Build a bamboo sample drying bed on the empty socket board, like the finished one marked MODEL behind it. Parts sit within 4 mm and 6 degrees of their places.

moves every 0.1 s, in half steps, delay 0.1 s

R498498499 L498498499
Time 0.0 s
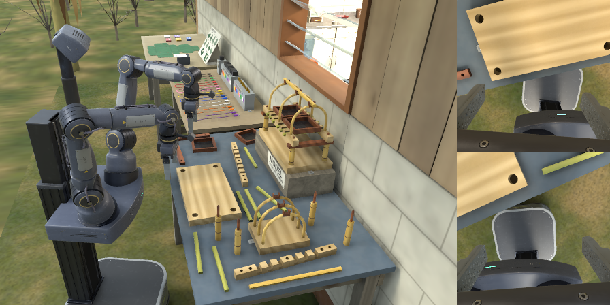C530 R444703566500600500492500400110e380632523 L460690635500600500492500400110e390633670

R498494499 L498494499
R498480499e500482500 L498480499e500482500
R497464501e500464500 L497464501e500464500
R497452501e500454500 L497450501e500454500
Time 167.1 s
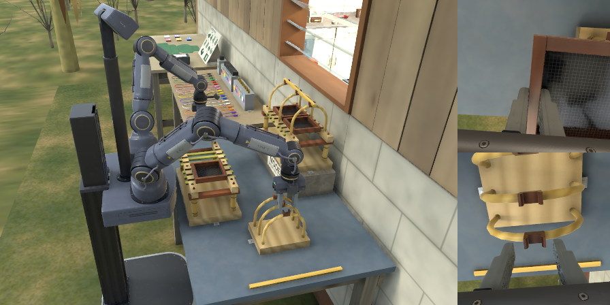C530 R555726539500600499597500524044e482639537 L465722701500600501521501402011e403616689

L501500394498498499500
L502502393498498499500
L502504393
L501506394498496499500
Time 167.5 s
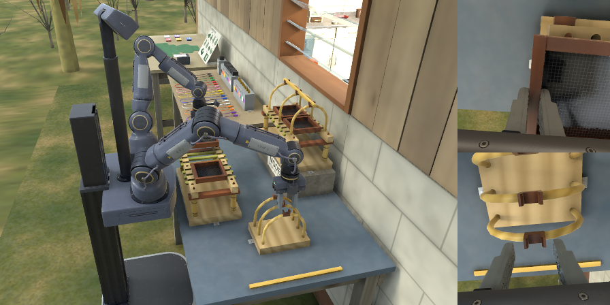C530 R555726539500600499597500524044e482639537 L465722679500600501522501402011e403615687

L500510401
L501518428
L499524460
L499516484
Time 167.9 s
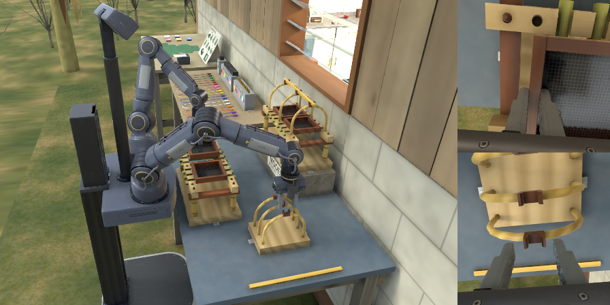C530 R555726538500600500597500524044e482639537 L466726661501600501524500403011e410615684

L498504495
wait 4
L499500502
L498500504
hold
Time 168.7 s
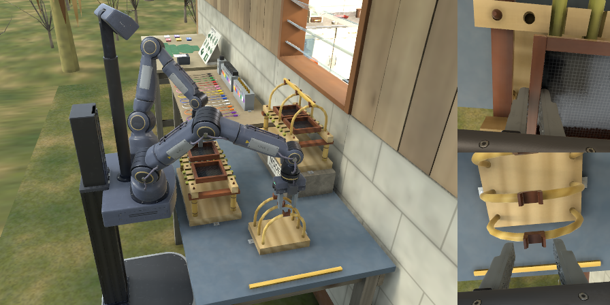C530 R555726538500600500597500524044e482639537 L466727659501600500524500403011e413615684

hold
hold
L498500499
L496504498499498502500
L496508498
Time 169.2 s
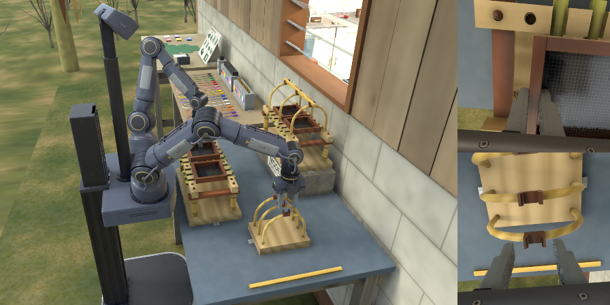C530 R555726538500600500597500524044e482639537 L466728660500600500524500403011e413615684

L497508501
L497508501
L497506501
L497508501
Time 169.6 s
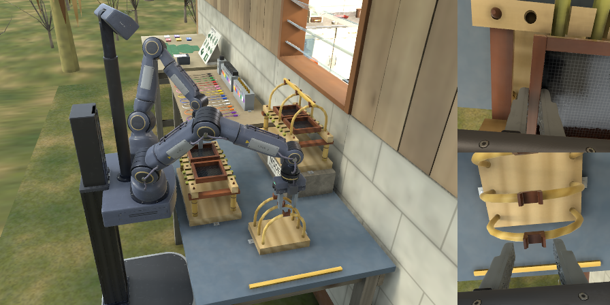C530 R555726538500600500597500524044e482639537 L466730660500600500525500403011e415616684

L497508501
L497508501
L498508499
L498506499
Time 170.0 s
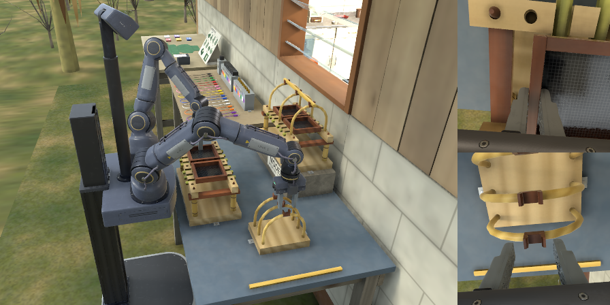C530 R555726538500600500597500524044e482639537 L466732660500600500525500403011e417616683

hold
hold
R499512502 L497500501500500500513
R499524502501498498500
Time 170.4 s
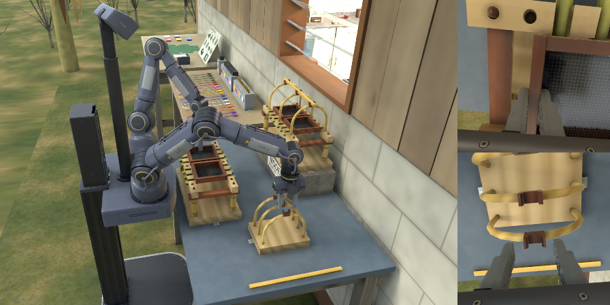C530 R555726539500600500597500524044e482639537 L466732660500600500525500403011e418616683

R497530501
R497526501
R497516501
hold
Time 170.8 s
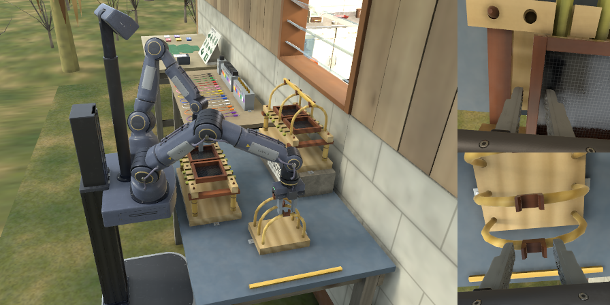C530 R555732539500600500597500525044e483641537 L466732660500600500525500403024e418616683

hold
R498496499500500500460
R498496499500500500460
R497498501500500500460
hold
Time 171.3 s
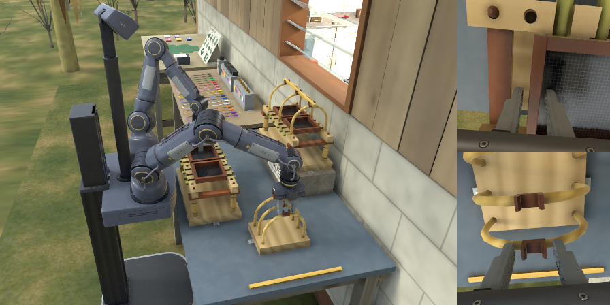C530 R555732539500600500597500525044e483641537 L466732660500600500525500403024e418616683

R497498501500500500469
hold
hold
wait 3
R497478501 L497476501
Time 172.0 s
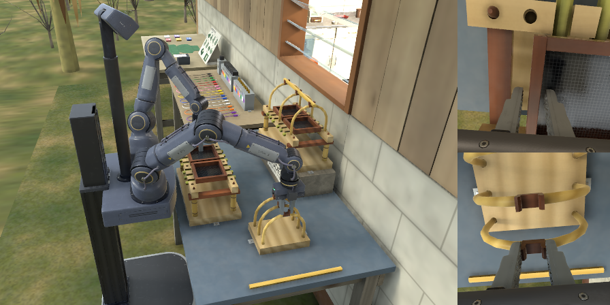C530 R555732539500600500597500525027e483641537 L466732660500600500525500403024e418616683

R497456501 L496450505
R497440501 L490430522
R497434501 L482428547500500500540
R497416505 L478448576500500500540
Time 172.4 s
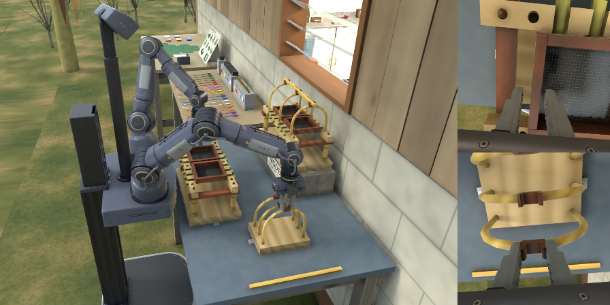C530 R555725539500600500597500525027e481639537 L465724661500600500525500403024e409615685

R494400508 L471478595500500500540
R490392513 L467504604500500500540
R484394519 L467520604502500501540
R478396527 L468528600502500501540
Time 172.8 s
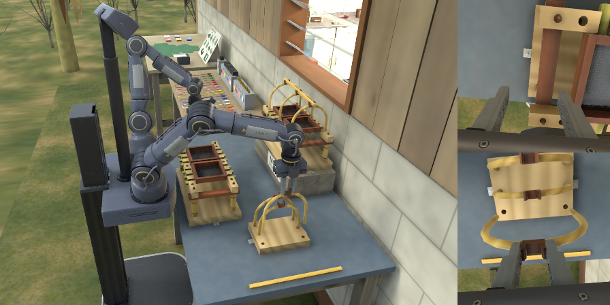C530 R554706540500600500597500525027e477634538 L460717680500600500525499403063e395615687

R472400536 L469532598500500500533
R465406546 L469534598
R458414556 L469536598
R451426566 L470540596
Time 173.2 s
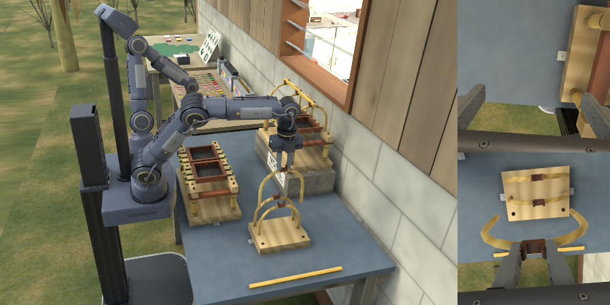C530 R549685547500600500597500525027e470628541 L453724701500600499525499403110e395615687

R446438572 L472542588
R441452578 L477540567
R439464582 L485534541
R436474585 L492520521
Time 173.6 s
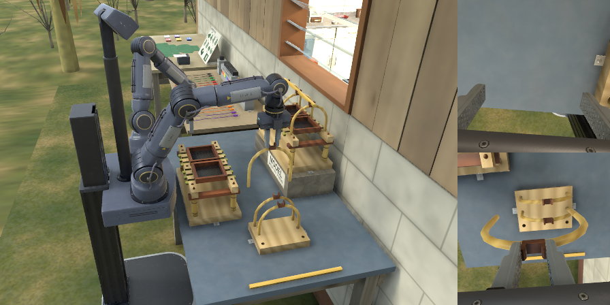C530 R538671562500600500597500525027e462622544 L448733719500600499525499403110e402617691

R435482586
R435490586
R435498586502502501500
R435504586
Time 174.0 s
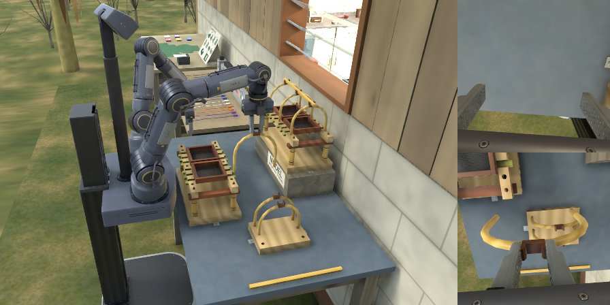C530 R524667581500600500597500525027e455618546 L447736722500600500525500403110e405618693

R435508586
R434510588
R435508586
R434508588
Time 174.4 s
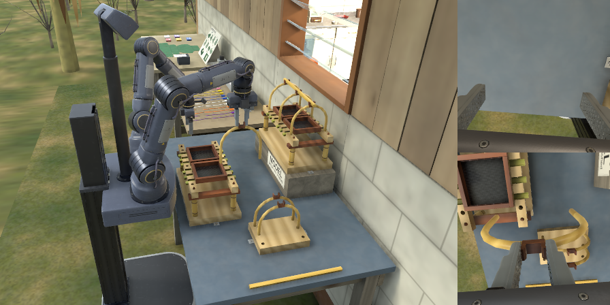C530 R511669600500600500597500524027e451616548 L447736722500600500525500403110e405618693

R434510588
R435512586
R435510586
R435512586
